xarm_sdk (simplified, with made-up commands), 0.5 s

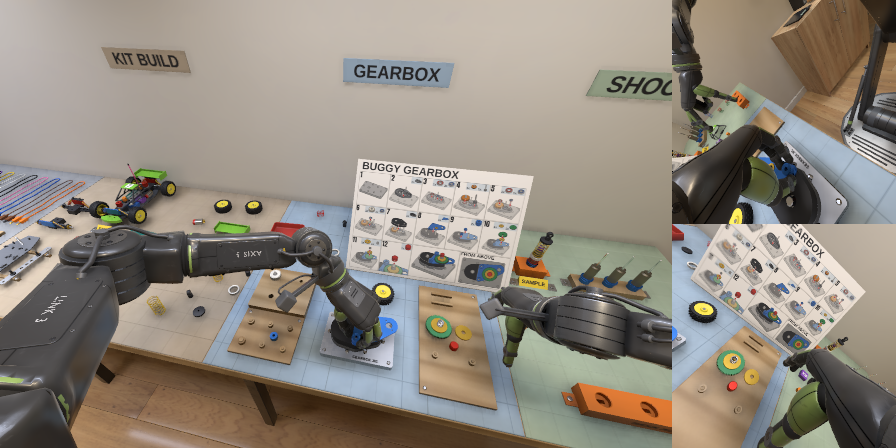R 458 -232 112, -1 -1 -100, 100 0 -1, 96, tips 15 -13 123, 24 105 124, 6 106 125, -10 40 66, -21 39 59. L 414 42 65, 2 -1 -100, 33 94 -1, 14, tips 15 -33 124, 24 -62 125, 5 -61 125, -10 -43 56, -22 -41 51. Base. Camera 106 17 631, 74 16 -65, 21 -98 0
right.set_servo_cartesian([458.2, -231.9, 112.1, -179.7, 0.4, 89.7])
right.set_gripper_position(850)
right.move_thumb(14.9, -12.6, 122.9)
right.move_index(23.8, 105.4, 124.2)
right.move_middle(6.0, 105.8, 124.8)
right.move_ring(-9.6, 40.2, 66.0)
right.move_little(-21.1, 38.7, 59.4)
left.set_servo_cartesian([413.9, 41.8, 65.1, -179.5, 1.1, 160.8])
left.set_gripper_position(120)
left.move_thumb(15.5, -32.8, 123.7)
left.move_index(24.0, -61.6, 125.0)
left.move_middle(5.4, -61.2, 124.7)
left.move_ring(-9.9, -43.1, 55.9)
left.move_little(-21.7, -41.5, 50.7)
base.move(0.0, 0.0, 0.0)

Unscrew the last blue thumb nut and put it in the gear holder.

right.set_servo_cartesian([458.6, -232.4, 111.7, -179.7, 0.3, 89.7])
right.move_thumb(15.1, -11.9, 122.9)
right.move_index(23.8, 105.5, 124.1)
right.move_middle(6.3, 105.6, 124.8)
right.move_little(-20.9, 38.6, 59.3)
left.set_servo_cartesian([416.4, 38.8, 63.3, -180.4, 0.7, 100.3])
left.set_gripper_position(200)
left.move_thumb(15.5, -28.2, 123.7)
left.move_index(23.3, -66.0, 124.9)
left.move_middle(5.5, -65.8, 124.7)
left.move_ring(-9.9, -41.5, 61.1)
left.move_little(-21.2, -39.5, 54.7)
